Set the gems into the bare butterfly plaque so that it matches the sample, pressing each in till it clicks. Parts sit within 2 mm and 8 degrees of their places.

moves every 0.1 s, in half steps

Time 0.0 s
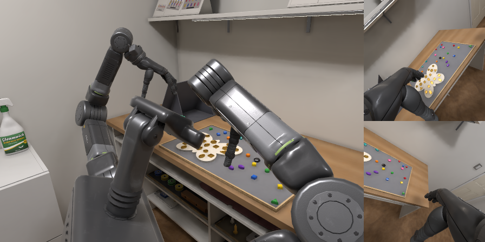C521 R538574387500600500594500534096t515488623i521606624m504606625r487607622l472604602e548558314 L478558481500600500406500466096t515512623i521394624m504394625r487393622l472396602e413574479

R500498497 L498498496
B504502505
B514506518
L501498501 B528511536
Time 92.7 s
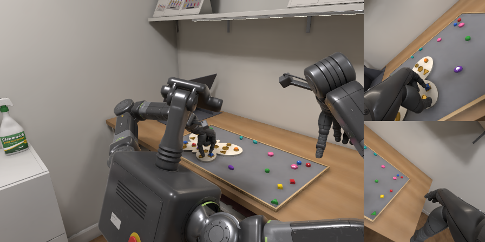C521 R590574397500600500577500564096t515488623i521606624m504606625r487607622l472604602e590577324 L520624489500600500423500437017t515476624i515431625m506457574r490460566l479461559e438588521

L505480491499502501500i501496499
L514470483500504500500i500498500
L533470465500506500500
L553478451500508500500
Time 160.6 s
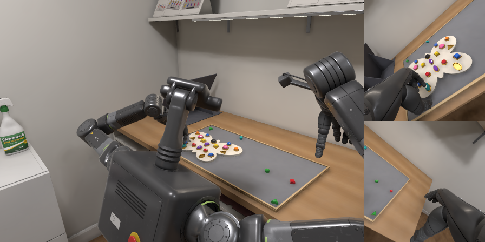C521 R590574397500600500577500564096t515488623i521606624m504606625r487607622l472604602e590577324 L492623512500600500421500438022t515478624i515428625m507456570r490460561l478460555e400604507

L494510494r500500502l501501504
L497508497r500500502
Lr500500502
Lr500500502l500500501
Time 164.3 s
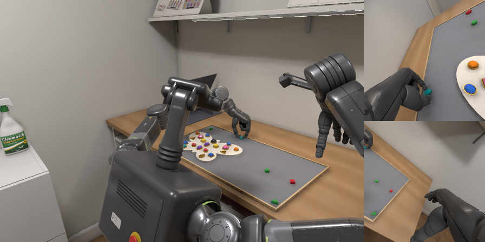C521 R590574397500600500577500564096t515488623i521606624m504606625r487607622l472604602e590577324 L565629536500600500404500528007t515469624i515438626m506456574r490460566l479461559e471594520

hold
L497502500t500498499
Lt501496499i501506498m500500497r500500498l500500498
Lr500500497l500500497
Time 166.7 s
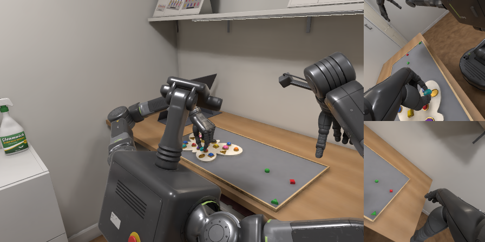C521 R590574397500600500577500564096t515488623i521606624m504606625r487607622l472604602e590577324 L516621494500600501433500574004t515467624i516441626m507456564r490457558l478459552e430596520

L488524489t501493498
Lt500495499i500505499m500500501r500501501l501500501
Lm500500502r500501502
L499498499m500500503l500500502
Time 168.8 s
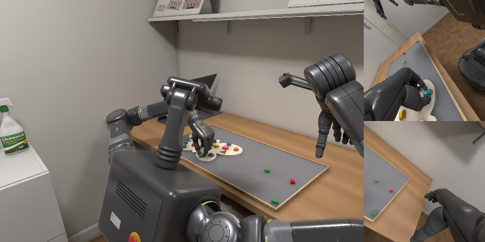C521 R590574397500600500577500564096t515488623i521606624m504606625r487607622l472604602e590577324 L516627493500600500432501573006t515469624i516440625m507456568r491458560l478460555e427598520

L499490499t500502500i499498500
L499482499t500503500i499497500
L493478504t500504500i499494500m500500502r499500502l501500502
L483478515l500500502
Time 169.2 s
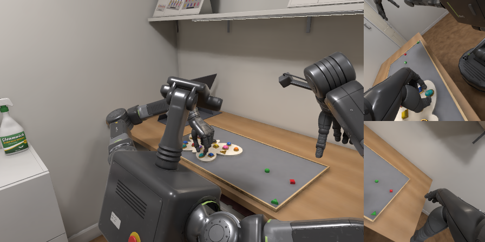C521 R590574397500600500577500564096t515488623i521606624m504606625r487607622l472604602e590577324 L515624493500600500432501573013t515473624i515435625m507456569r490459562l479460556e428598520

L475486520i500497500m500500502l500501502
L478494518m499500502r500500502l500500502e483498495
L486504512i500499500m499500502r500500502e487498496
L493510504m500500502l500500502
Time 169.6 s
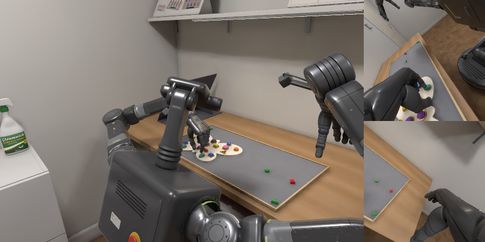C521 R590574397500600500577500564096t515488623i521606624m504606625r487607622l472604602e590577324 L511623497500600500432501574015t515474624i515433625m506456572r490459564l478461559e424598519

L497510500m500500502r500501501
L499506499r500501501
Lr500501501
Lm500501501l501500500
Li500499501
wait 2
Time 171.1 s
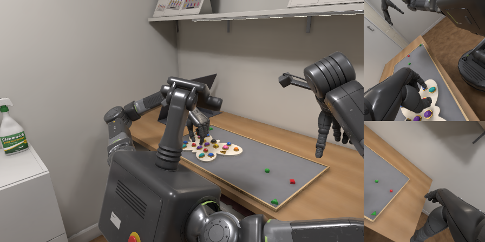C521 R590574397500600500577500564096t515488623i521606624m504606625r487607622l472604602e590577324 L511614497500600500432501573015t515474624i515432626m506457574r490460566l479461560e426595519

hold
L499496499
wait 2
Lt500501500i500498500m500500501
Lt500509502i501489502m499499512
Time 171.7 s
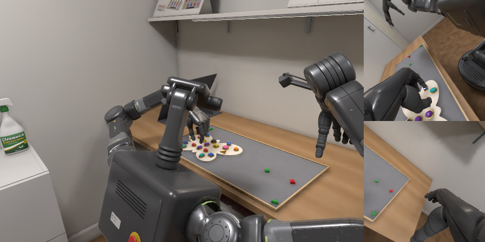C521 R590574397500600500577500564096t515488623i521606624m504606625r487607622l472604602e590577324 L511612497500600500432501574016t515475624i515431626m506457575r490460566l479461560e427595520

Lt500522502i501477501m498487533
Lt500532499i504470499m498458546
Lt501528497i507475497m499446536
Lm502453515
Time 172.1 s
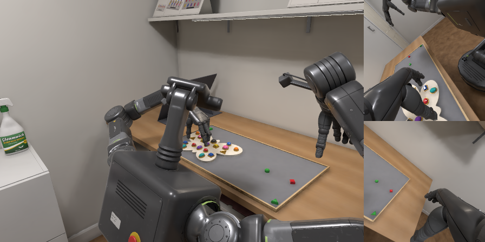C521 R590574397500600500577500564096t515488623i521606624m504606625r487607622l472604602e590577324 L511612497500600500432501574081t515505625i520399626m504419624r490460566l479461560e427595520

Li504495498m502474501
hold
hold
L504498490t500496501i501503500m500506500
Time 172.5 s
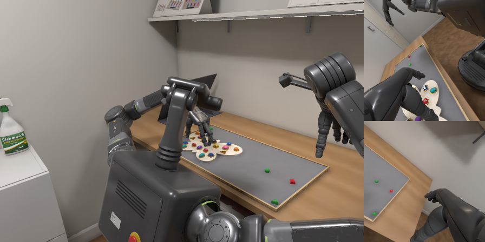C521 R590574397500600500577500564096t515488623i521606624m504606625r487607622l472604602e590577324 L511612497500600499432501573096t515512623i523399626m506394625r490460566l479461560e427595520

L511498480
L518500473500502500500t499492501i500501499m501506500
L520500470500504500500i500497498m501506500e521486504
L525500463t500495500i500496498m500506500
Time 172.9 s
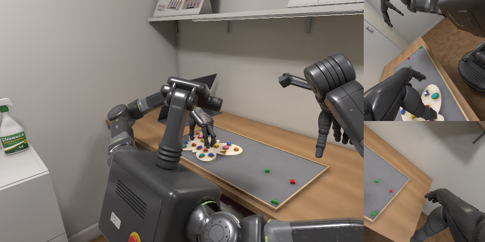C521 R590574397500600500577500564096t515488623i521606624m504606625r487607622l472604602e590577324 L515613492500600499433501575084t515503625i523405627m507403625r490460566l479461560e430593520

L527500454500504500500t500496500i500495498m500506500
L533500448t500496500i500491498m500506501
L535500443500504500500t500496500m500505501
L540500438500504500500t500496500i501493498m500505500
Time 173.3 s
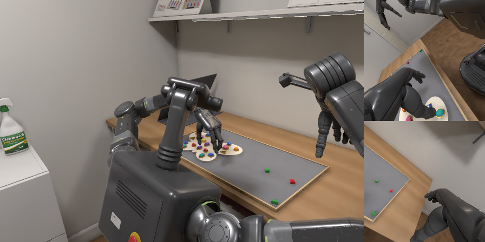C521 R590574397500600500577500564096t515488623i521606624m504606625r487607622l472604602e590577324 L522613481500600500435500576079t515498625i523399626m506410626r490460566l479461560e438591521

L542502435501506499500t500496500m500505500
L542502435t500496500m500505500e559480499
L542502435500506500500t500496500m500505500e562476496
L541502437t500496500m500505500
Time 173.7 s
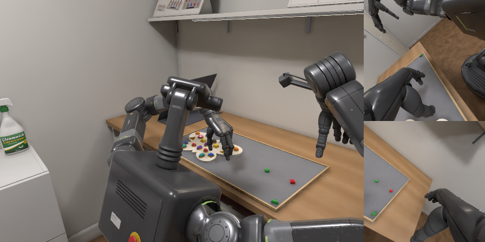C521 R590574397500600500577500564096t515488623i521606624m504606625r487607622l472604602e590577324 L530613471500600500438500578073t515494625i524397625m506416626r490460566l479461560e449586521

L542504435499504499500t500496500m500505500
L542502435500504497500t500497500m500505500
L539502435499506499500t500497500m500506500
L541504437500506500500t500497500m500506500e567482481
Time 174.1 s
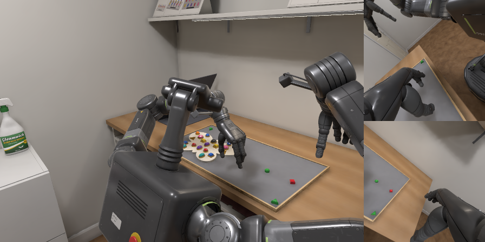C521 R590574397500600500577500564096t515488623i521606624m504606625r487607622l472604602e590577325 L540615456500600500441500581064t515489625i524397625m506424626r490460566l479461560e463584519

L541506437500506500500t500497500m500506500e567478476
L542504435t500497500m500506500
L541506437499504499500t500497500m500506500
L541506437499504499500t500497500m500506500
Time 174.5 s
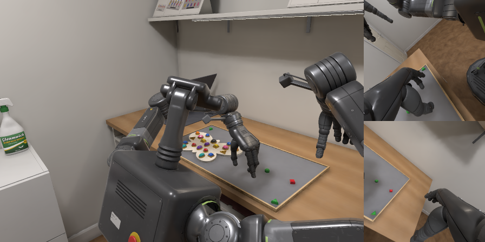C521 R590574396500600500577500564096t515488623i521606624m504606625r487607622l472604602e590576324 L547616445499600500443500582058t515486625i524397625m506431626r490460566l479461560e476580514

L541506437500506497500t500497500m500506500
L541506437501506499500t500497500m500506500e564486462
L541508437t500497500m500506500
L540510438500504500500t500497500m500506500
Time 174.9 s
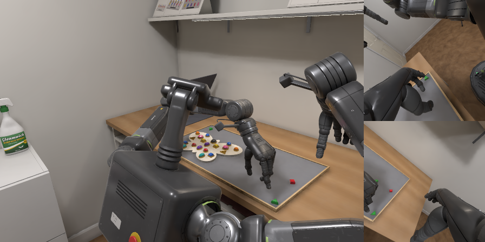C521 R591574396500600500577500564096t515488623i521606624m504606625r487607622l472604602e590577324 L557618431499600501446499584050t515482625i524397625m506439626r490460566l479461560e489578507

L537510441499504499500t500497500m500506500
L533512448499504499500t500497500m500506500
L529512455499504499500t500496500m500506500e542500465
L523514464m500506500e535500469
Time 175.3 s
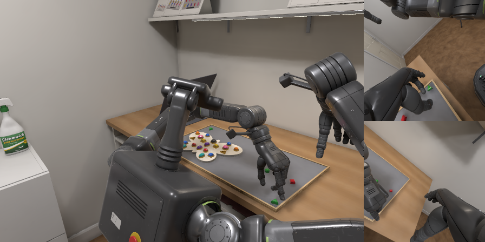C521 R591574397500600500577500564096t515488623i521606624m504606625r487607622l472604602e590577324 L564621421499600500449500586042t515478625i524397625m506447626r490460566l479461560e500578500

L518512470501502499500t500496500m500504499
L512514478t500496500
L508514483t500496500
L504510490499502499500t500496500
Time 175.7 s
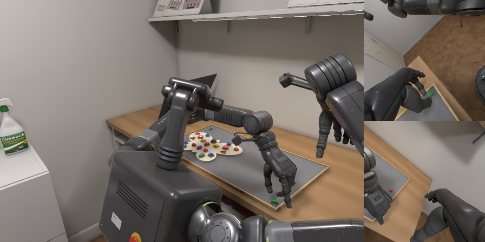C521 R591574397500600500577500564096t515488623i521606624m504606625r487607622l472604602e590577325 L567624417499600501449499586036t515474625i524397625m506450625r490460566l479461560e504578496

Lt500496500
Lt500496500
Lt500496500
Lt500496500
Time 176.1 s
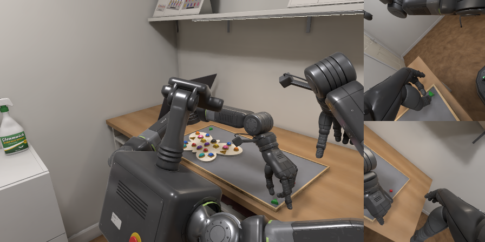C521 R590574397500600500577500564096t515488623i521606624m504606625r487607622l472604602e590577325 L567624417500600500450500587031t516469625i524397625m506450625r490460566l479461560e504579496

Lt499496500
Lt499496500
L496496502t500496500
Lt500496500
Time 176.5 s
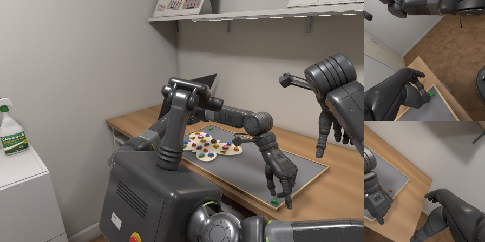C521 R591574397500600500577500564096t515488623i521606624m504606625r487607622l472604602e590577325 L567624417500600500450500587026t515464625i524397625m506450625r490460566l479461560e504579496

Lt500496500
Lt500496500
Lt500496500
Lt500498499i500501500
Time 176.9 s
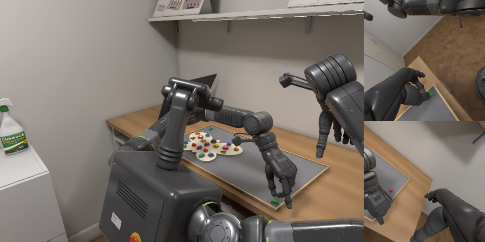C521 R591574397500600500577500564096t515488623i521606624m504606625r487607622l472604602e590577325 L567624417500600500450500587022t515460625i524397625m506450625r490460566l479461560e504579496

Lt500495498i500503501m500502499r500500499l500500499
Lt500497500i500501500m500501500r500500501l500500499
Li500501499m500500501r500500501l500500501
Li500500499m499500500l500500501
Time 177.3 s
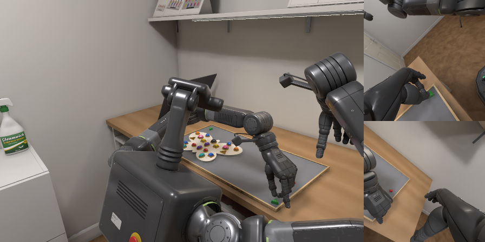C521 R591574397500600500577500564096t515488623i521606624m504606625r487607622l472604602e590577325 L567624417500600500450500587018t515458625i523404627m506449626r490460566l479461560e504579496

Lm500501499
L497504500i500496498m500501499
L497512500i500496498
L497516500t500498499i500492498m500502499
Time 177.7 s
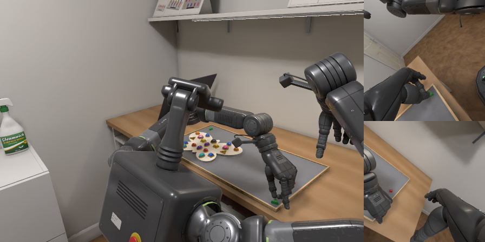C521 R591574397500600500577500564096t515488623i521606624m504606625r487607622l472604602e590577325 L567626417500600500450500587017t515458625i523404627m506449626r490460566l479461560e504580496

L497512500t500494497i500495499m500504498r500500498l500500498
L497508500t500493497r500500497l501500497
Lt500497499i500499500m499502499r500500497
L494504503t500494498i501500500m499504498r500500497l501500497
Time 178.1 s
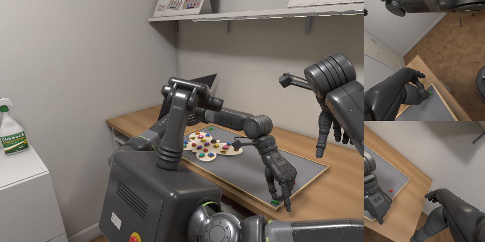C521 R590574397500600500577500564096t515488623i521606624m504606625r487607622l472604602e590577325 L567627417500600500450500587018t516457624i523400626m506449625r490460563l479461557e505581496

L495504509r500500497
L492504514r500500497l500500498
L490502516i500499500r500500497l500499498
L489502517l500499498
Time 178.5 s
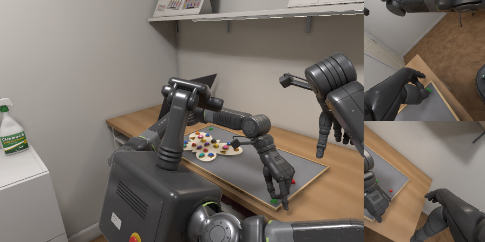C521 R591574397500600500577500564096t515488623i521606624m504606625r487607622l472604602e590577324 L566627419500600500450500587015t517454623i524400626m506449625r490460560l479460554e503581498

L489502517r500499498
L492500514l500499499
Lr500499499l500499499
Lr500499499
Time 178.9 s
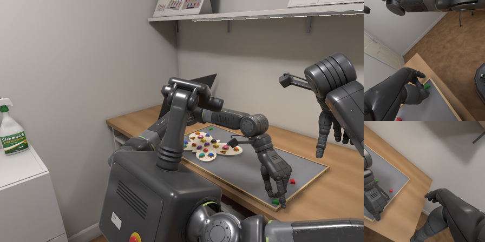C521 R591574397500600500577500564096t515488623i521606624m504606625r487607622l472604602e590577325 L565627422500600500450500587015t517454623i524400626m506450625r490459558l478459553e502582500

hold
Lr499499499
hold
Lt499498499m500503499
Lt499500500i500499500m500502500r500500501l500500501
Lm500502499r500500502
hold
L497494500t499501500i500503501m500500499r500500502l501500501
L497490500t498509500i500515502m500492500r500500502l500500502
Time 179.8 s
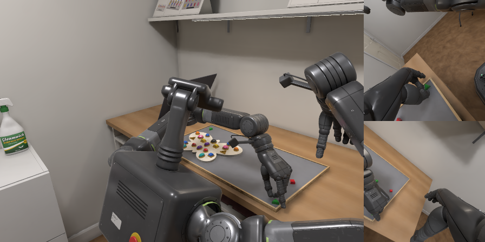C521 R591574397500600500577500564096t515488623i521606624m504606625r487607622l472604602e590577324 L565627422500600500450500587017t517456624i524400626m506449625r490458559l478459554e502582500

L497480500t498516500i500524501m500484500r500499504l501502505
L497470500t499517501i500523499m500484501r500501505l500501503e497482494
L497470500i500516497r500502504e497482494
L496480502t500505500m500496500r500502503l500500502
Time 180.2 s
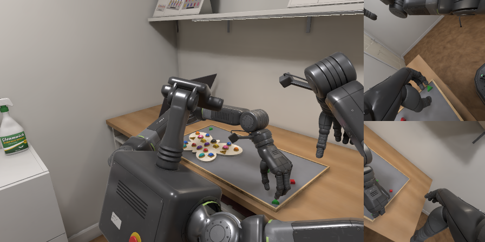C521 R590574397500600500577500564096t515488623i521606624m504606625r487607622l472604602e590576324 L565623422500600500450500587028t515473625i524428626m506433626r490459565l478460557e501579499

L496496504
L499508504
L499512501
L497508500
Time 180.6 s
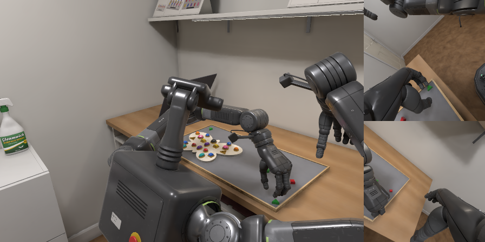C521 R591574397500600500577500564096t515488623i521606624m504606625r487607622l472604602e590577324 L565624422500600500450500587029t515475624i524431625m506432625r490460566l478460559e501580499

hold
hold
hold
L497490500500496500500t500497500i500503500m500503500
L497482497500492500500t500495500i500504500m500505500
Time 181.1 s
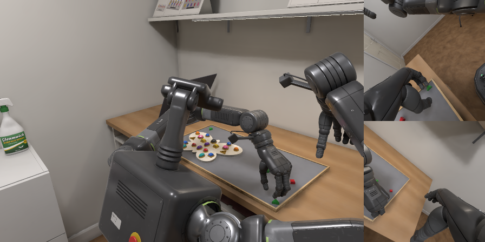C521 R591574397500600500577500564096t515488623i521606624m504606625r487607622l472604602e590577324 L565624422500600500449500586028t515474624i524432625m506432625r490460566l478460559e501580499

L501474490500488500500i500504500m500505500
L505474483500486500500t500496500i500504500m500505500
L508490477499484499500t500496500i500504500m500505500
L506510476500484497500t500496500i500505500m500505500
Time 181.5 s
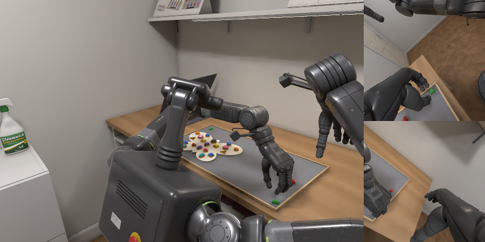C521 R590574396500600500577500564096t515488623i521606624m504606625r487607622l472604602e590577324 L566620419500600500442500581016t515469624i524437625m506439625r490460566l478460559e501575497

L504520484500488500500t500496500i500505500m500505500
L501518493500492500500t500496500i500505500m500505500
L499512499t500496500i500505500m500505500
Lt500496500i500505500m500505500
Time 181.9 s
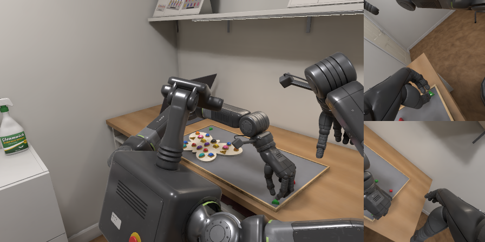C521 R591574397500600500577500564096t515488623i521606624m504606625r487607622l472604602e590577324 L567624417500600500437500577005t515464624i524444625m506445626r490460566l478460559e502575496

Lt500496500i500505500m500504500
Lt500496500i500505500
Lt500495500
L499502499t500496499i499503499m500503499r500500499
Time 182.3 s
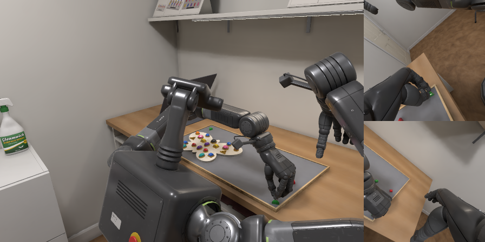C521 R590574397500600500577500564096t515488623i521606624m504606625r487607622l472604602e590577324 L567624417500600500437500577000t515459625i524449626m506449626r490460566l478460559e502575496

L499508499t500493497i498504498m500504498r500500497l501500498
L497514497t500496499i499502499m500502499e504504498
L499512499t500496499m500502499r500500497l501500497e503500497
L497508500501502499500r500499497
